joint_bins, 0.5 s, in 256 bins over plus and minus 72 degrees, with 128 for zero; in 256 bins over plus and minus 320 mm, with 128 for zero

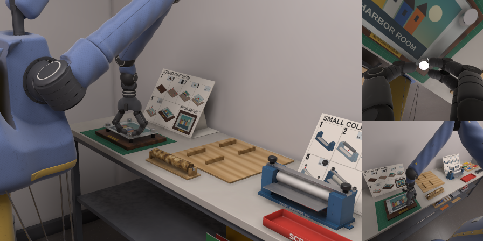R joints 125 1 -130 117 -41 15 -102, 588 98 60, 0 0 -100, 54 -84 0, 24, tips 0 -24 159, 15 22 160, -15 23 160. Torso joints 694. Camera -678 -1639 766, 64 71 -29, 74 -67 1

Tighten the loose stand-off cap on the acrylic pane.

134 123 120 129 139 129 47 20 128 131 128 128 125 128 128 125 128 128
